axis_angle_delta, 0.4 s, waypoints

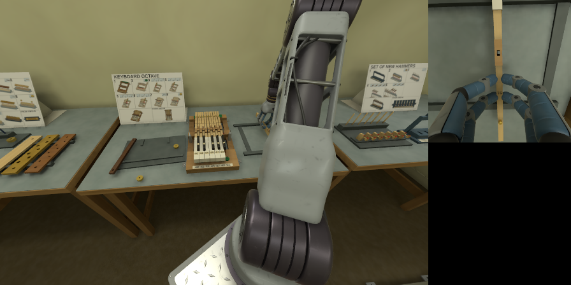R 671 -486 62, 0 0 -100, 48 88 0, 5, tips 18 -10 145, 18 10 145, -18 10 146, -18 -10 145. Base. Head -35 43. Camera 289 142 542, 60 -42 -68, -58 -82 0

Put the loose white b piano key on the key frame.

position: 8.2 11.1 5.1; rotation: 0.36 0.53 -0.77 0.6; gripper: 0.0; thumb: 0.0 2.2 -1.2; index: 0.0 -3.3 -2.1; middle: 0.0 -3.4 -2.2; ring: 0.0 3.4 -2.2
base: 0.0 0.0 0.0
